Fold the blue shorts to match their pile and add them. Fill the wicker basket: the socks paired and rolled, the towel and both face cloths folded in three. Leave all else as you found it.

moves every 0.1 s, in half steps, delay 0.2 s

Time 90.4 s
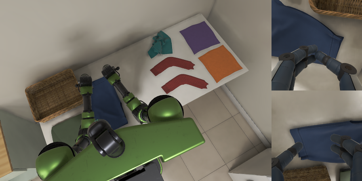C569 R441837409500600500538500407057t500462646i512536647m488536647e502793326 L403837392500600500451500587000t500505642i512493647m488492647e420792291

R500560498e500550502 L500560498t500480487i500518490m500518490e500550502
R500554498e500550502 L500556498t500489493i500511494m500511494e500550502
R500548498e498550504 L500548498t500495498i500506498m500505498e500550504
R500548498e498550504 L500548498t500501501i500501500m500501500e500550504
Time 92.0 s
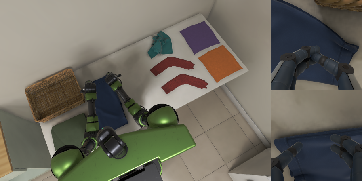C569 R442865409500600500538500407057t500462646i512536647m488536647e502822326 L403865392500600500451500587000t500497639i512498644m488498644e420821291

R498500502t500505500i500495500m500495500 L500500502t500505501i500497500m500497500
R494500506t500505500m500495500 L498500506t500519503i500485502m500485502
R489500511498498500500t500505499 L497502514498502500500t500529504i500477502m500474503
R485502517t500501500i500499500m500499500 L497502522t500532504i500473502m500474502
R481504523496498500500t500501500i500499500m500499500 L496504532498504498500t500520502i500482501
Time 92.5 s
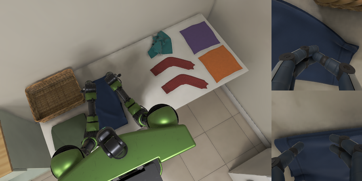C569 R441865410500600500538500407049t500466646i512533647m488533647e501822326 L403865393500600500451500587000t500503641i512493645m488493645e420821292

R478506527 L494506536496504498500t500509501i500491500m500493500
R476506529496498500500 L492508538496504498500i500498499
R474508529 L492508536496504500500m500500499
R476510529496498498500 L492508536498504498500t500499500m500501499
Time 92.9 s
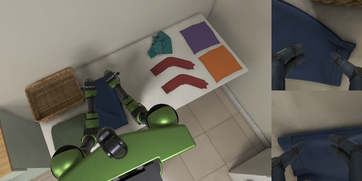C569 R438866414501600498539498408046t500468646i512531647m488531647e498819331 L402866398501600498453502588048t500533645i512468648m488468647e419818297

R476510529 L492508536498506498500
R478510531498498500500 L492510536498506498500i500501500
R480512531498498500500 L490512536498506500500t500499500
R482512531496498500500 L490512534498504498500m500501500
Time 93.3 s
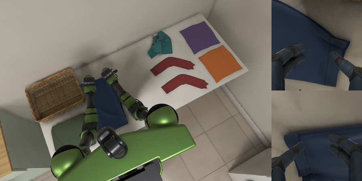C569 R433868419502600496540495408046t500468646i512531647m488531647e493815337 L400868404502600496456505589048t500533645i512468647m488469647e417813305

R482512529 L490512534498504498500
R482512529 L488512533
R482514529500500500500 L488514531
R484516527 L488516529
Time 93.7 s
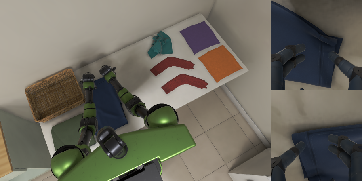C569 R430871425502600493541493409046t500468646i512531647m488531647e489809344 L399871411503600494459507591046t500532645i512469647m488469647e416808313

R487516525 L491516526
R491512520 L493512520
R493508514 L495508514
hold
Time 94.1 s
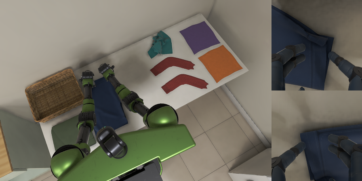C569 R427874430503600493541492409046t500468646i512531647m488531647e484803350 L396874417503600493459507591046t500532645i512469647m488470647e414801320

L498500500
R500498498 L500498498
hold
hold
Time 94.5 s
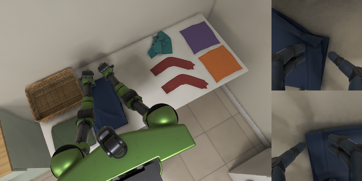C569 R426875433503600493541493409046t500468646i512531647m488531647e483800352 L396875419503600493459507591046t500532645i512469647m488470647e413797323

hold
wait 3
R502496496
hold
hold
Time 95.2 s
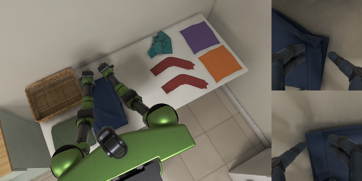C569 R426875433502600493541493409046t500468646i512531647m488531647e483800353 L396876419503600494459507591046t500532645i512469647m488470647e413797323

hold
R500500498
R500506498e496500508 L500506496e498498508
R500514498e496510506 L500516496e498508508
R502518498e498516506 L500518496e498512508
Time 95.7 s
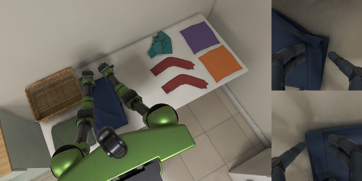C569 R426875433502600493541493409046t500468646i512531647m488531647e483800352 L396876419503600494459507591046t500532645i512469647m488470647e413797323

Re498508506 Le500506508
hold
L502498496
hold
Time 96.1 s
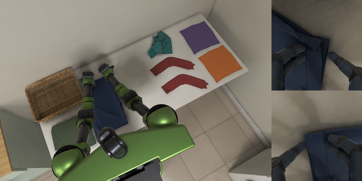C569 R426878433502600493541493409046t500468646i512531647m488531647e483802353 L395878419503600493459507591046t500532645i512469647m488470647e413800323

hold
hold
L500498500
L500498504
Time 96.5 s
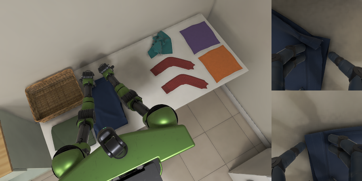C569 R426878433502600493541493409046t500468646i512531647m488531647e483802353 L396879419503600494459507591046t500532645i512469647m488470647e413800323

L498498506
L498498508
L497498510
L497496512
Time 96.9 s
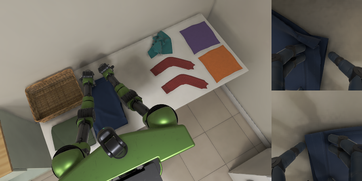C569 R426878433502600493541493409046t500468646i512531647m488531647e483802353 L395879420503600493459507591046t500532645i512469647m488470647e413798324

L496498508
L496496502
L492496496
L488496491
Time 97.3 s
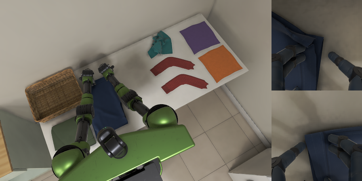C569 R426878433502600493541493409046t500468646i512531647m488531647e483802353 L395879423503600494459507591046t500532645i512469647m488470647e412793329

L483496487
L481498485
L479498483
L479496487
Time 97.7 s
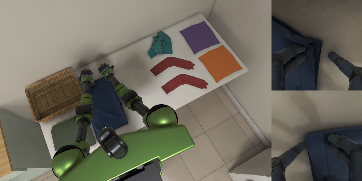C569 R426878433502600493541493409046t500468646i512531647m488531647e483802353 L392879422503600494459507591046t500532645i512469647m488470647e411793329

L483496487
hold
L500498492
L508496494
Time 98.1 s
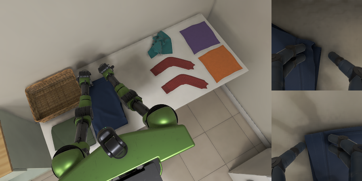C569 R426878433502600493541493409046t500468646i512531647m488531647e483802353 L389879420503600494459507591046t500532645i512469647m488470647e410796326

L516498495
L520498495
R498498498 L522498495
R496500498 L522498495
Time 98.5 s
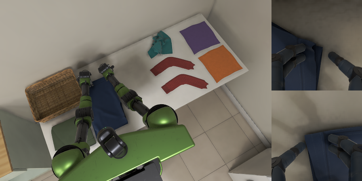C569 R426878433502600493541493409046t500468646i512531647m488531647e483802353 L390879420503600494459507591046t500532645i512469647m488470647e410797325

R496502498 L520502495
R498504498500498498500 L518504497
R500506498 L512508497
R500508498 L508508496
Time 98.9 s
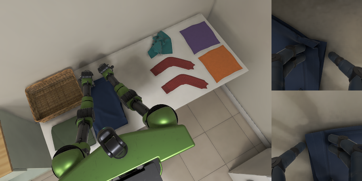C569 R425879433502600493541493409046t500468646i512531647m488531647e482801353 L394879420503600494459507591046t500532645i512469647m488470647e412798324

R500510496 L502508496
R502510496 L502508496
R502510496 L500506496
R502508498 L500506496
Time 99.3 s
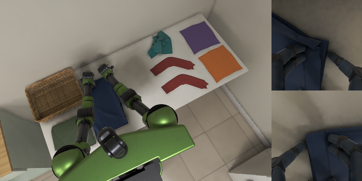C569 R425881433503600493541492409046t500468646i512531647m488531647e481800354 L395881420503600494459507591046t500532645i512469647m488470647e413798325

R502506498 L500504496
hold
R502504496i500499500 Lt500499500
hold
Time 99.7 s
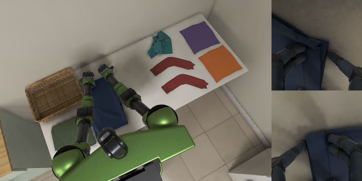C569 R425882433503600493541493409045t500469646i512531647m488531647e480799355 L395882420503600494459507591046t500532645i512469647m488470646e413796326

Li500501500
L502504496t500499501i500501500
R502506498496500498500 L500506500496500500500
R502506498492500498500m500499500 L500506498492500498500
L502506494
Rt500499500 L503506490494500498500
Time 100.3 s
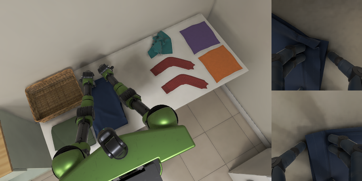C569 R425882433504600493541492409045t500469646i512531647m488531647e480798356 L395882420503600493459507591044t500531645i512469647m488469647e412794328

Ri500499500 Lt500503500e497472516
R504506492498500498500
Rt500497501 Lt500504501
Lt500504501
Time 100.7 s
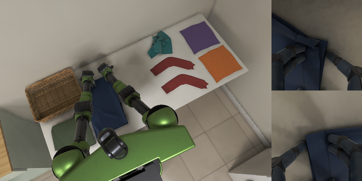C569 R424882433504599491541490409044t500470645i512531647m488531647e479794358 L395882421504599490459510591043t500529645i512469647m488469647e411785334

Rt500502501i500495500m500495500 Lt500498501i500505500m500505500
R504508492t500504501 Lt500497501e501522488
R505508490i500495500m500495500 L505506486t500496501i500505500m500505500
R507508486t500505500i500495500m500495500 L507508482t500495500i500505500m500505500
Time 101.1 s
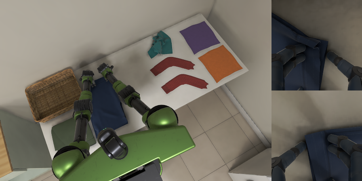C569 R424882433504599491541490409043t500470645i512530647m488530647e478794358 L395882421504599490459510591042t500529645i512470647m488470647e411783335

R509508484t500505500i500495500m500495500 L507508480t500495500i500505500m500505500
R509508484t500505500i500495500m500495500 L507508480t500495500i500505500m500505500
Rt500505500i500495500m500495500 Lt500495500i500505500m500505500
R507508488t500505500i500495500m500495500 L505506484i500505500m500505500
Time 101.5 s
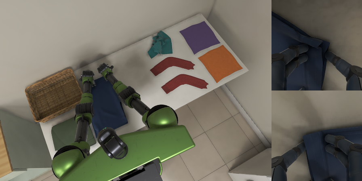C569 R425882433504599491541490409033t500474645i512524647m488524647e479796357 L395882420504599490459510591033t500525645i512475647m488475647e412791330

R507508488t500505500i500495500m500495500 L505506484t500495500i500505500m500505500
R507506488t500505500i500495500m500495500 Li500505500m500505500
R507506488t500505500i500495500m500495500 L505506486t500495500i500505500m500505500
R507508488t500505500i500495500m500495500 L505506486t500495500i500505500m500505500
